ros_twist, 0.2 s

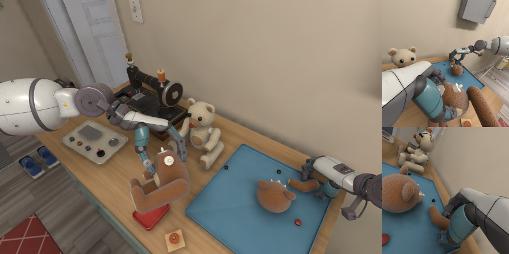R 912 -120 32, 14 18 -97, 55 80 22, 43, tips 21 26 153, 30 89 155, 6 89 155. L 615 219 186, -29 -62 -73, -94 31 11, 68, tips 26 -14 153, 32 -104 155, 4 -101 154. Base. Camera 386 -106 678, 53 50 -69, 65 -76 -6

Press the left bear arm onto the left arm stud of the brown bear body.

right_twist: {linear: {x: 0.000, y: 0.000, z: 0.000}, angular: {x: 0.00, y: 0.00, z: 0.00}}
right_gripper: {position: 0.013}
right_thumb: {thumb_x: 0.014, thumb_y: 0.128, thumb_z: -0.038}
right_index: {index_x: -0.005, index_y: -0.084, index_z: -0.023}
right_middle: {middle_x: 0.000, middle_y: -0.042, middle_z: -0.015}
left_twist: {linear: {x: 0.000, y: 0.000, z: 0.000}, angular: {x: 0.00, y: 0.00, z: 0.00}}
left_gripper: {position: 0.054}
left_thumb: {thumb_x: 0.000, thumb_y: 0.000, thumb_z: 0.000}
left_index: {index_x: 0.000, index_y: 0.000, index_z: 0.000}
left_middle: {middle_x: 0.000, middle_y: 0.000, middle_z: 0.000}
cmd_vel: {linear: {x: 0.000, y: 0.000}, angular: {z: 0.00}}
